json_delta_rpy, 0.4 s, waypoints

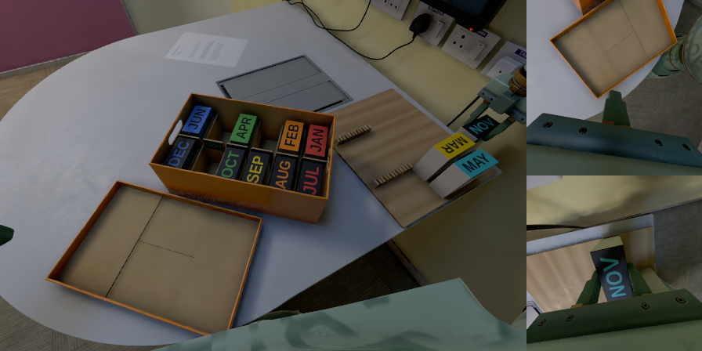R 466 -634 105, 1 0 -100, -96 -28 -1, 45. L 339 325 224, -8 -24 -97, -95 -27 14, 0. Base. Head -11 57. Camera 162 -14 543, 53 -11 -84, -20 -98 0

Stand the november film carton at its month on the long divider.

{"right": {"position": {"x": 0.3, "y": 11.9, "z": 123.2}, "grip": 0.38}, "left": {"position": {"x": -0.2, "y": 0.4, "z": 0.0}}}
